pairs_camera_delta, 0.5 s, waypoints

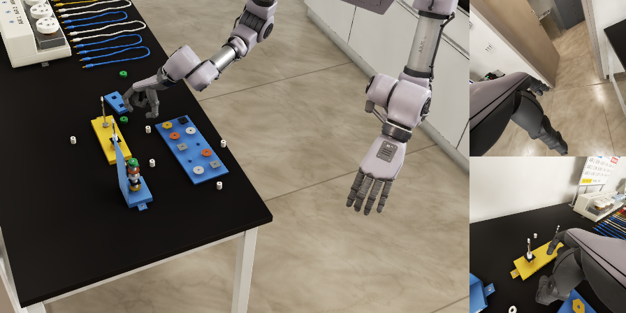R -283 -124 1749, -22 92 34, -86 -35 38, 27, tips 15 17 109, 24 76 110, 5 44 74, -11 40 66, -27 38 59. L 296 73 1332, -5 71 70, 55 -57 62, 96, tips 15 12 123, 26 -105 124, 5 -106 125, -16 -106 122, -40 -102 103. Base. Camera 1285, 5 -71 -70

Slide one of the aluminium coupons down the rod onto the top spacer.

R: position x=+140 y=+24 z=+106 rotation rx=+0.4 ry=-2.3 rz=-2.3 thumb thumb_x=+0 thumb_y=+0 thumb_z=-1 index index_x=+0 index_y=+0 index_z=+0 middle middle_x=+0 middle_y=+0 middle_z=+0 ring ring_x=+0 ring_y=+0 ring_z=+0 little little_x=+0 little_y=+0 little_z=+0 | L: position x=+0 y=+0 z=+0 rotation rx=-0.1 ry=+0.0 rz=+0.0 | base forward=+0 left=+0 turn_left=+0.0
